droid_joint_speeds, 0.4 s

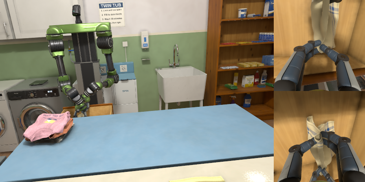R joints -25 11 89 25 -87 116, 492 -10 774, 0 -21 -98, 1 -98 21, 0, tips 0 -6 141, 12 10 144, -12 10 145. L joints -26 -19 117 43 -67 106, 363 -1 791, 22 -18 -96, -1 -98 19, 0, tips 0 9 145, 12 -3 147, -12 -4 146. Torso joints 607. Base. Camera 1958 383 1458, -95 5 -31, 8 100 -6

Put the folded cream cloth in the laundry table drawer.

[-0.06, 0.05, -0.11, -0.07, 0.04, 0.04, 1.00, 0.000, 0.000, 0.000, 0.000, 0.000, 0.000, 0.000, 0.000, 0.000, 0.12, -0.03, -0.05, 0.13, -0.03, -0.17, 1.00, 0.000, 0.000, 0.000, 0.000, 0.000, 0.000, 0.000, 0.000, 0.000, 0.000, 0.000, 0.000, 0.000]
